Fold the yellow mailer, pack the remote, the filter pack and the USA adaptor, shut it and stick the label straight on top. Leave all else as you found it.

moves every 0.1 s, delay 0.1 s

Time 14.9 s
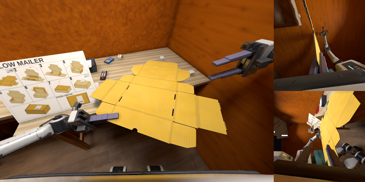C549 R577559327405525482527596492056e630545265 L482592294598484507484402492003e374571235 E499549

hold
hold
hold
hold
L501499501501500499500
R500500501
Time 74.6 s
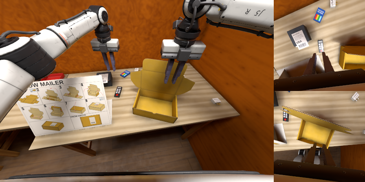C549 R539575329500600500600500494024e603515290 L462587370500600500600500494024e435531301 E499549

B518499437
B520499431
R501500501 B521499427
L501500500 B521498424
B521498423
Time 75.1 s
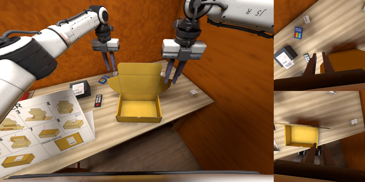C549 R540574329500600500600500494024e603515290 L462588370500600499600500494024e436530301 E499549

B521498424
B520499426
B519499431
R500500499 B517499437
B515499445
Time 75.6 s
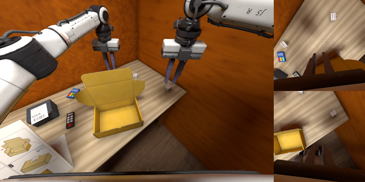C549 R540574329500600500600500494024e603515290 L462588370500600499600500494024e436530301 E499549

L499500500 B513499454
R499500500 B510500464
B507500475
L499500499 B503500487
R499499500 L498499499 B498500493
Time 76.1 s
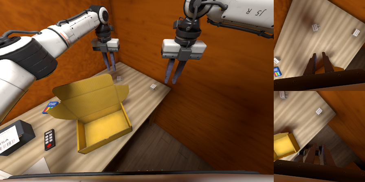C549 R540575329500600500600500494024e603515290 L462588370500600499600500494024e436530301 E499549

B489500485
L500499499 B477501469
L503499499 B465502453
R502499497 L503498498 B457502441
B452502433
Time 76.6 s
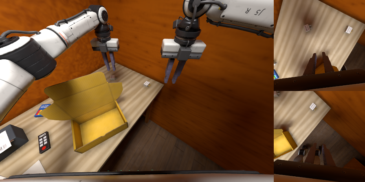C549 R540574329500600500600500494024e603515290 L462588370500600499600500494024e435530301 E499549

B451503431
L500500501 B453503434
B458503442
B466502453
L499501501 B477501467
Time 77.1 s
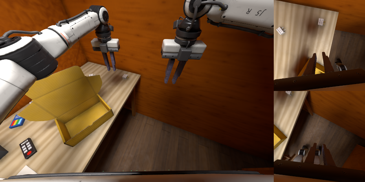C549 R540574330500600500600500494024e603515290 L462587371500600500600500494024e436531301 E499549

L498501501 B489500484
R498501502 L497502501
R498501502
hold
hold
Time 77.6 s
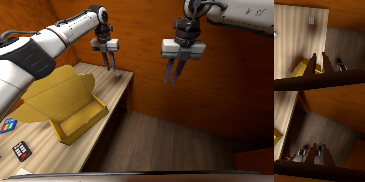C549 R539574329500600500600500494024e603515290 L461588370500600500600500494024e435531301 E499549

hold
hold
hold
E511501
E536505
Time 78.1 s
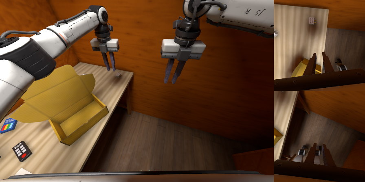C549 R540574329500600500600500493024e603515290 L462588370500600500600500494024e435531301 E499549

E570509
E602514
E624516
E631517
E623516
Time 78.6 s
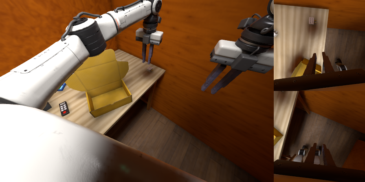C552 R579573304500600500587500450024e619514241 L527586375500600500587500450024e473530325 E525552

E599513
E563508
hold
hold
hold
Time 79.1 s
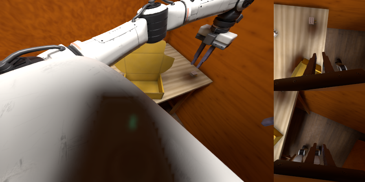C555 R602572267500600500559500419024e612513193 L584585353500600500559500419024e513529329 E550555

hold
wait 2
L487498499500498500539
L472495497500496500500
L459493497500494500500
L451492496500492500500
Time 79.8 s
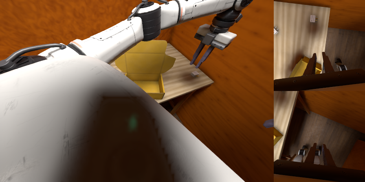C555 R602572266500600500558500419024e612513192 L579584352500600500561500420024e507529336 E550555

L448493496500492500500
L446494496499492500500e446502523
L446495497498492500500
L446496498498491499500
L447499498498491499500
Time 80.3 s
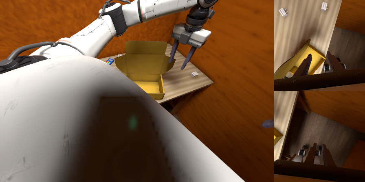C555 R603574266500600500558500419024e612513192 L552582350501600501571500430063e478533350 E550555

L447500499498492499500
L447501499498492498500
L447502500498492498500
L447504502497492498500
L448506503497492497500
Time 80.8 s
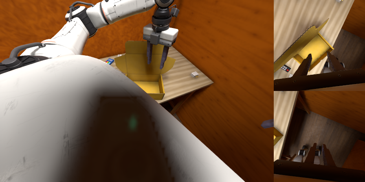C555 R602574266500600500558500419024e612513192 L523582349506600499581494442063e447536351 E550555

L449507503497492496500
L449508503496492496500
L450511505496492495500e443498466
L451513507496492495500e447497462
L451514507496492496500e453497460
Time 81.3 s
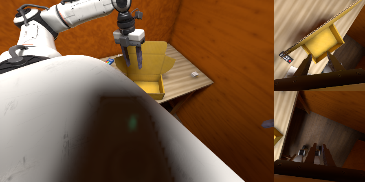C555 R603573266500600500558500419024e612513192 L496586351515599495588484456063e414534337 E550555

L452514508497491496500
L453518509496491497500
L453520511496490499500
L455522513496489501500
L456525514495488503500
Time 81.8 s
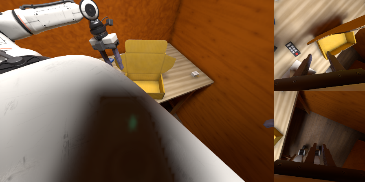C555 R602572266500600500558500419024e612513192 L470594355523597491593475473063e394530316 E550555

L458528515494487505500
L460530517494486508500e502502504
L464533519494486512500
L469534520494486514500
L477530517494488513500
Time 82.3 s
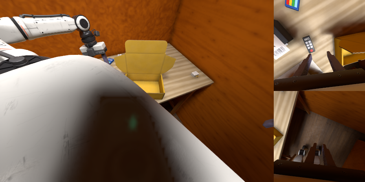C555 R603573266500600500558500419024e612513192 L447610364515598485599484499063e393530315 E550555

L485522513496491511500
L493511507499495506500
L498503502500498502500
hold
L501500500
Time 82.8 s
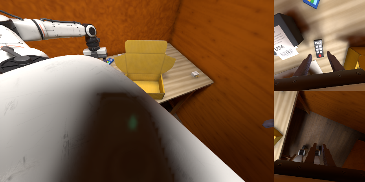C555 R602573266500600500558500419024e612513192 L440620369503598479599500514063e399531323 E550555

L501502501
L500511501500501500500
L499521501500502500493
L499528500
L500529498
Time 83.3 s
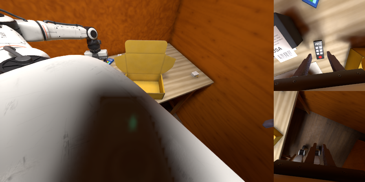C555 R602573266500600500558500419024e612513192 L440625369503598479599500513063e400532325 E550555

L501524498
L500516499
L500508499
L500504499
hold
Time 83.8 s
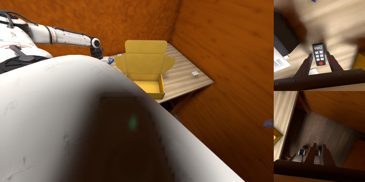C555 R602573266500600500558500419024e612513192 L440636369503598479599500512056e403533328 E550555

hold
L500500501500500500493
hold
hold
hold
